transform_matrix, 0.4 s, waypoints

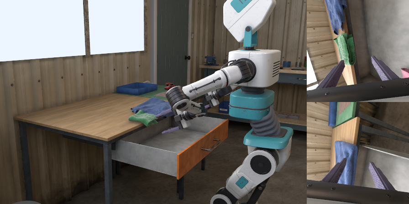R 491 -258 832, 87 0 -50, -50 0 -87, 76. L 497 176 805, 90 1 -44, -44 -1 -90, 90. Base. Camera -344 1608 1303, 52 -83 -22, -85 -53 0
right matrix: 0.003 -0.499 0.867 0.491 -1.000 -0.003 0.001 -0.258 0.002 -0.867 -0.499 0.832; gripper: 0.076
left matrix: 0.009 -0.442 0.897 0.497 -1.000 -0.007 0.007 0.176 0.003 -0.897 -0.442 0.805; gripper: 0.090
base: 0.000 0.000 0.000

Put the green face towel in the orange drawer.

left matrix: 0.003 -0.209 0.978 0.527 -1.000 -0.003 0.002 0.147 0.002 -0.978 -0.209 0.813
